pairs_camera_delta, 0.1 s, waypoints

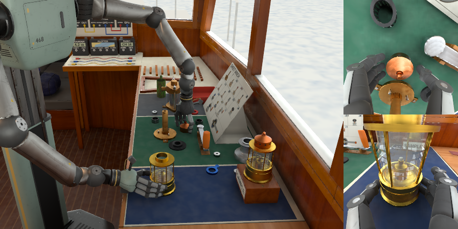R -54 253 1231, 94 15 30, 24 34 -91, 86, tips 0 -53 146, 23 74 147, 0 51 146, -23 47 146. L 69 60 1637, -1 89 45, 44 41 -80, 70, tips 0 45 145, 23 -43 147, 0 -43 147, -23 -42 147. Base. Camera 810, 0 -89 -45

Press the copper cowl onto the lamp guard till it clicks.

R: position x=+0 y=+1 z=+0 rotation rx=+0.0 ry=+0.1 rz=+0.2 grip=-15 thumb thumb_x=+0 thumb_y=+20 thumb_z=-1 index index_x=+0 index_y=-1 index_z=+0 middle middle_x=+0 middle_y=-12 middle_z=+0 ring ring_x=+0 ring_y=-15 ring_z=-1 | L: position x=+0 y=+2 z=+4 rotation rx=+0.3 ry=+0.3 rz=+0.0 grip=-14 thumb thumb_x=+0 thumb_y=-9 thumb_z=+0 index index_x=+0 index_y=+8 index_z=+0 middle middle_x=+0 middle_y=+8 middle_z=+0 ring ring_x=+0 ring_y=+8 ring_z=+0 | base forward=+0 left=+0 turn_left=+0.0
